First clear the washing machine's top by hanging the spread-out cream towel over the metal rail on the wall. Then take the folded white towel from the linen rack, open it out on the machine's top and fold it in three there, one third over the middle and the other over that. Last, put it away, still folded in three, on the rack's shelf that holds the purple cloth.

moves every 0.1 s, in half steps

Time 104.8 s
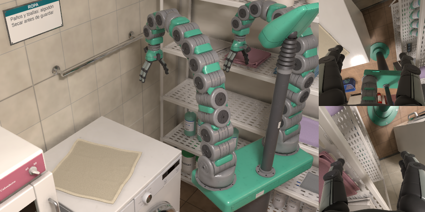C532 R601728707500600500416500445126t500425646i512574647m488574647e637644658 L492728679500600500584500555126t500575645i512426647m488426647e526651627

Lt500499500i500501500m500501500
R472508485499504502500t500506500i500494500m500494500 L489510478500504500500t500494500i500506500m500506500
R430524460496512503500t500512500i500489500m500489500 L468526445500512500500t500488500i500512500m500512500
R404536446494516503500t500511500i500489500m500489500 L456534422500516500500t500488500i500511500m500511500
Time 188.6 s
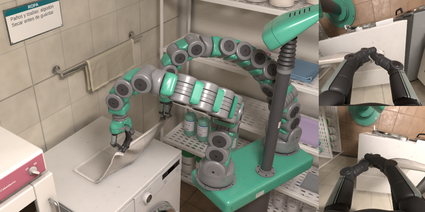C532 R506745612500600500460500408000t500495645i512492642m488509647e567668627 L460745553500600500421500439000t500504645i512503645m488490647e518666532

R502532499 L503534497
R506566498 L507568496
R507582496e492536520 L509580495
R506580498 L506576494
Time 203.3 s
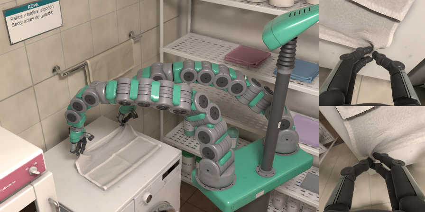C532 R452783657470593521423489437000t500495645i512509647m488498645e533700637 L404784597489599510459505409000t500507645i512493647m488496647e467690572

R550470462504500507500 L554466459510500511500
R552476461505500509500 L553474457511500513500
R556492460507500508500 L557490455511500513500
R556506460507500508500 L557502457513502514500
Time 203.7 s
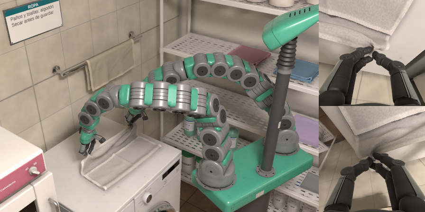C532 R463779648464590525424487437000t500495645i512509647m488498645e545689628 L415779589479596517458507409000t500507645i512493647m488497646e482684552

R555516462507500508500e545482453 L557518457514502516500
R551528464507500508500 L554526459514500516500
R545534464507500508500 L548534462513500514500
R541538471507500508500 L543538466511500515500
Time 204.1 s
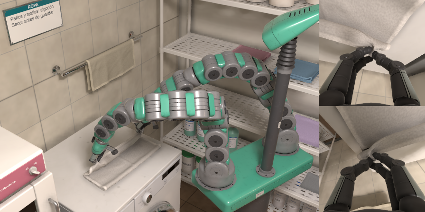C532 R474784641457585530425485436000t500495645i512509647m488497645e555687616 L426784581468591526457510410000t500507645i512493647m488497646e496687536

R535542478504500507500 L536542471508500512500
R530542481504500505500 L530544477507500508500
R524542483 L525546481506500506500
R520542485501500502500 L521544482506500504500
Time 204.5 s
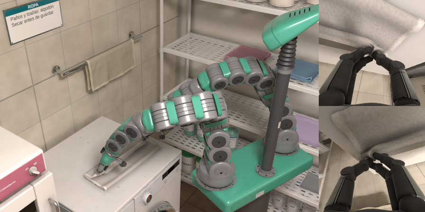C532 R480793636454582533425484436000t500495645i512509647m488497645e559693606 L433793576461587530456511411000t500507645i512493647m488497646e501691529

R513526489501500502500 L513528489
L507512496
R500500500
L499500498
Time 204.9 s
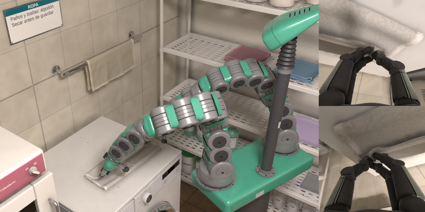C532 R482796635453582533425483436000t500495645i512509647m488497645e559695603 L435796575460586532456513411000t500507645i512493647m488497646e502694527

hold
hold
R507494496 L507494496
R516488490 L513488489
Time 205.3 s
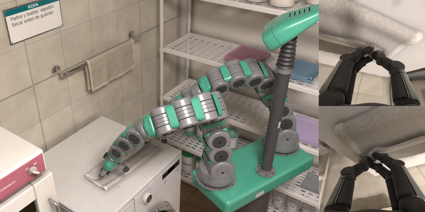C532 R482796635453582533425483436000t500495645i512509647m488497645e560695603 L435796574460586532456513411000t500507645i512493647m488497646e503693526

R519492487 L518492485
R519500487 L519500487
R513504494 L512504492
R506502498
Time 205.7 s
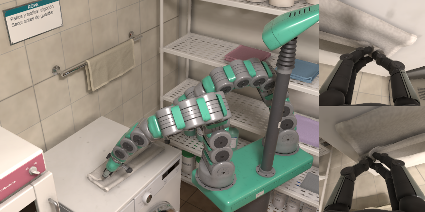C532 R486795632453582533425483436000t500495645i512509647m488497645e563693601 L439795572460586532456513411000t500507645i512493647m488497646e507693524

hold
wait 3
Rt500520488i500480491m500490494 Lt500480489i500517492m500514492
Rt500504495i500494496m500504499 Lt500494495i500504496m500501497
Rt500487500i500509499m500520502 Lt500511500i500489499m500485500
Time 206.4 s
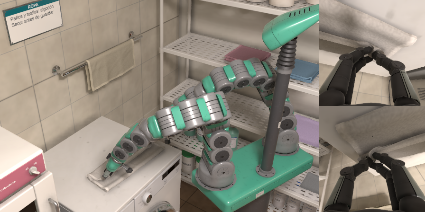C532 R486795632453582533425483436000t500494645i512509647m488500645e563693601 L439795572460586532456513411000t500508644i512492646m488495646e506693524

Rt500482500i500515499m500525501 Lt500518501i500484500m500481501
Rt500479501i500516500m500521502 Lt500519502i500483501m500480501
Rt500488501i500510501 Lt500511501i500490501m500489501
Rt500496500i500504500 Lt500503500i500496500m500496500
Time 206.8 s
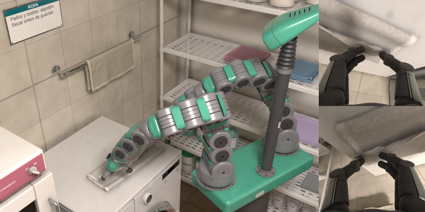C532 R486795632453582533425483436033t500474645i512525647m488523647e563693601 L439795572460586532456513411033t500526646i512476647m488476647e506693524

Ri500501500
Ri500499500 Li500501500
Lt500499500
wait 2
R513496489t500494500i500506500m500507500 L511494490t500505500i500494500m500495500
R525488481t500491500i500509500m500510500 L523488482t500509500i500491500m500491500
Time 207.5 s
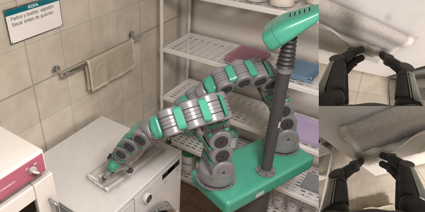C532 R488794631453582533425483436038t500472645i512526647m488526647e564693600 L441794570460586532456513411036t500527646i512474647m488474647e508693523

R527478480 L527482480
R521470482i500505500 L524474483i500495500
R514460487498498494500 L517462488498502501500
R506454494496496489500 L510454492497504497500
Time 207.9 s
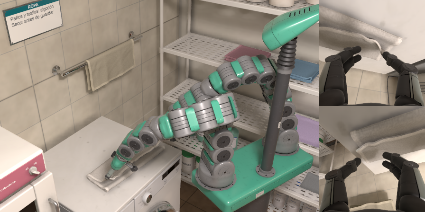C532 R492787628455583532426484435050t500466645i512533647m488533647e570687598 L445788567460586531455511411049t500534646i512467647m488467647e517691520

R494464500491494480500 L497466497487506487500e488470521
R485480507487490473500e458470582 L480480505479510482500e444454553
R481490513483488468500e445484593 L470486510475514477500e419450572
R475488513480486465500 L468488511472518474500e407452587
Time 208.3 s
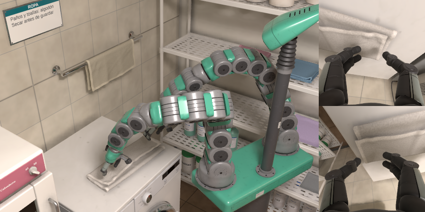C532 R489783628471594519429492430050t500466645i512533647m488533647e563680615 L442783567476595521449506414049t500534646i512467647m488467647e509684528

R475490515478484461500 L465486514469520470500e401458599
R477490518478484461500 L463486517471518470500e402472597
R476492517478484465500 L465488516473518471500e409488592
R482494508483488474500 L474490511480514477500
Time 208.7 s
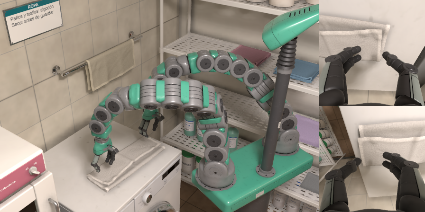C532 R485780632496600501436498423050t500466645i512533647m488533647e548685632 L436781570498600504438502421049t500534646i512467647m488467647e490678546

R491498503492494488500 L486496509
hold
hold
hold
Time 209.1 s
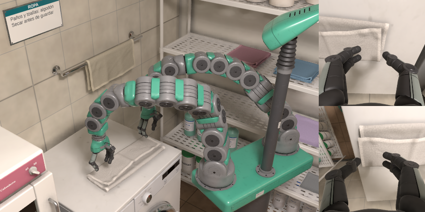C532 R484780632499600499437499422050t500466645i512533647m488533647e544687633 L434780570501600502437502422049t500534646i512467647m488467647e485678551

R499528498 L504528505
R499556498 L508556512
R499564498 L509564514500502500500
R497556499 L506558513
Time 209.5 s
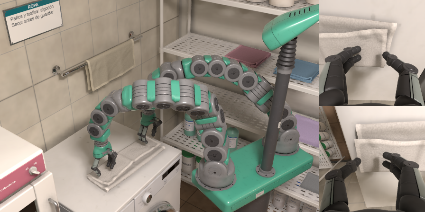C532 R484791631499600499437499422050t500466645i512533647m488533647e542692633 L436791572501600501437502423049t500534646i512467647m488467647e483682552

R499546498 L504546507
R500538500 L501534502500500500500
R500530500 L502530499
R500526500 L502528499
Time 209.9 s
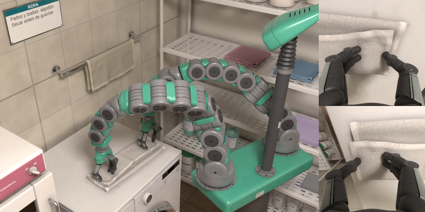C532 R484799631499600499437499422050t500466645i512533647m488533647e540697633 L436799573501600501437502423049t500534646i512467647m488467647e479686553

R500516500 L500516500
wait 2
Lt500501500
Rt500502500i500498500m500498500 Lt500497500i500503500m500503500
R499504498t500504500i500495500m500495500 L501506502t500495500i500505500m500505500
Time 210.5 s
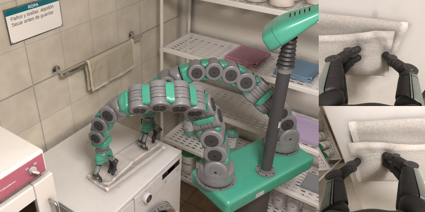C532 R484799631499600499437498422049t500466645i512532646m488532646e539697634 L436799573501600501437502423048t500533645i512468647m488468647e479687553

R499502498 L501504504
R497502499t500504500i500495500 L501502504t500495500i500505500m500505500
R497502497t500504500i500495500m500495500 L501504504t500495500i500505500m500505500
Rt500504500i500495500 L501504504t500495500i500505500m500505500
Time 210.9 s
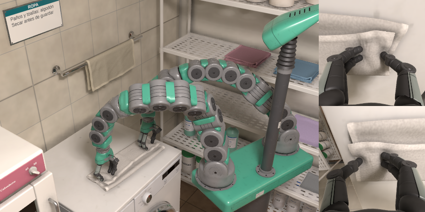C532 R483799630499600499437498422041t500470645i512528646m488528646e539698633 L437799574501600501437502423039t500528645i512472647m488471647e479687554

R499502498t500504500i500495500m500496500 Lt500495500i500505500m500505500
R499502498t500504500i500495500m500495500 L501504502t500495500i500505500m500505500
R499502496t500504500i500495500 L501504504t500495500i500505500m500505500
R499504496t500504500i500495500m500495500 L501504504t500495500i500506500m500505500
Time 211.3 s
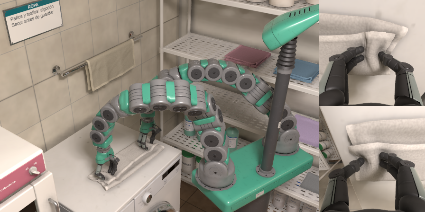C532 R483799630499600499437498422034t500474645i512525647m488525647e539698632 L438799574501600501437502423031t500523645i512475647m488475647e479687554

R499504498t500504500i500495500m500495500 L501504502t500495500i500506500m500505500
R499502498t500504500i500494500m500495500 L501504502t500495500i500506500m500506500
R499502496t500504501m500495500 L501504502t500495500i500506500
R499504496t500504501i500494500m500494500 L501504504t500495500i500506499m500506499
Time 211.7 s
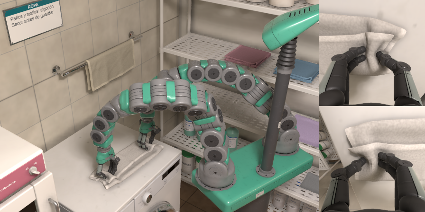C532 R482799629499600499437498422026t500478646i512521647m488522647e538698632 L438799575501600501437502423022t500518645i512479647m488478647e479687554

R499504498t500505500i500493499m500494500 Lt500495500i500507499m500506499
R499504498t500506500m500494500 L501504502t500495500i500507499m500506499
R499504498t500506499i500493499m500493499 L501504502t500495500m500505500
Rt500506499m500493499 Lt500495500i500506500m500505500
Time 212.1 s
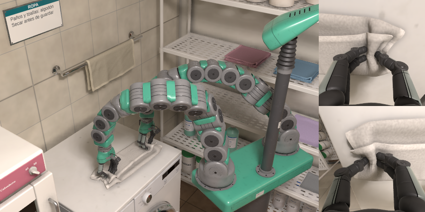C532 R482799629499600499437498422017t500484646i512517647m488518647e538698631 L439799575501600501437502423015t500514646i512482647m488481647e480686555

Rt500506500i500494500m500493500 Lt500500499i500501500m500506500
Ri500494499m500493499 Lt500500499i500501499m500507499
Rt500505500i500493499m500498499 Lt500498499i500503499m500503499
Rt500502499i500497499m500496498 Lt500489496i500510497m500509497
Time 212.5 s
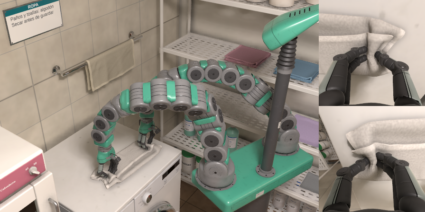C532 R482799629498600499437498422013t500487646i512516648m488517648e538698631 L439799576501600501437502423015t500514645i512482647m488482647e480686555

Rt500511495i500490496m500488496 Lt500480491i500517494m500515493
Rt500519490i500483493m500481493 Lt500475487i500521491m500521491
Rt500525486i500478490m500476490 Li500520492m500519492
Rt500522488i500479491 Lt500480489
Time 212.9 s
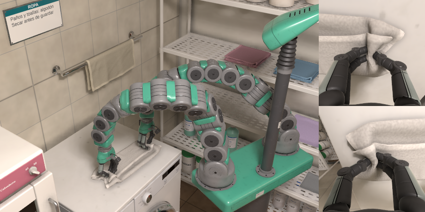C532 R482799629498600499437498422006t500491644i512514647m488515647e538698631 L439799576501600501437502423007t500509644i512484646m488484646e480686555

R503482501 L497480499
R503446501 L498446501
R500420500m500479491 L496422501
R500412500 L497414499
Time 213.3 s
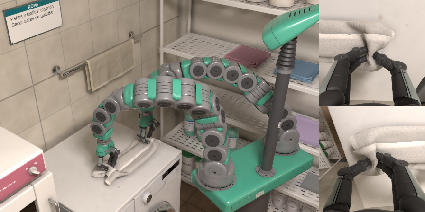C532 R482787628499600499437498422006t500491644i512514646m488514647e540693631 L439788576501600502437502422007t500509644i512485646m488484646e484681554

R500414500 L500414500
R497416499 L500412500
R500438500 L498434501
R500470500 L500470500
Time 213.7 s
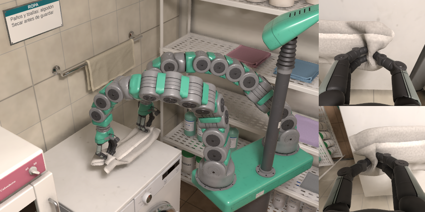C532 R482772628498600499437498422005t500491644i512514646m488514647e544685630 L439773576501600502437502423006t500509644i512485646m488485646e490673554

hold
hold
hold
hold
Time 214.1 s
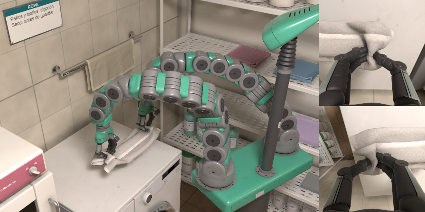C532 R482772628499600499437498422005t500491644i512514646m488514647e543685630 L439772576501600501437502423006t500509644i512485646m488485646e490673554

hold
hold
hold
hold
E488503
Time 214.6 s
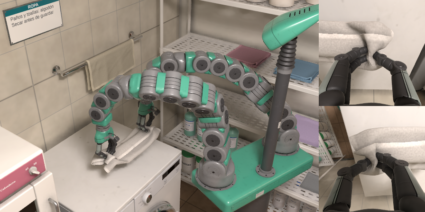C532 R482772628499600499437498422005t500491644i512514646m488514647e543685630 L439772576501600501437502423006t500509644i512485646m488485646e490673554

E463509
E429517
E397525
E376530
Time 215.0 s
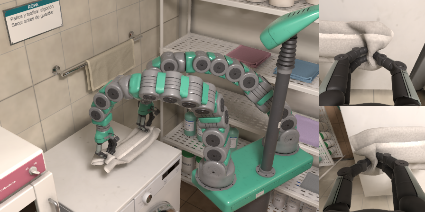C532 R482772628499600499437498422005t500491644i512514646m488514647e543685630 L439772576501600501437502423006t500509644i512485646m488485646e490673554

E369532
E378529
E403523
E439514
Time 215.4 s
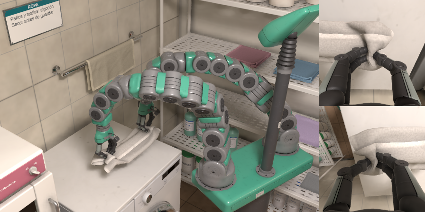C532 R482772628499600499437498422005t500491644i512514646m488514647e543685630 L439772576501600501437502423006t500509644i512485646m488485646e490673554

hold
hold
hold
hold
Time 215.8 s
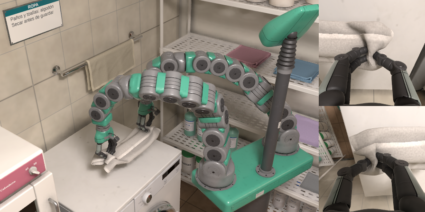C532 R482772628499600499437498422005t500491644i512514646m488514647e543685630 L439772576501600501437502423006t500509644i512485646m488485646e490673554

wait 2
R502500507501504498500 L499498508500502500500
R513496537500514496500 L496496548500510500500
R525492570498524493500 L495494595500520500500
R531492585497530490500 L495494618502526501500
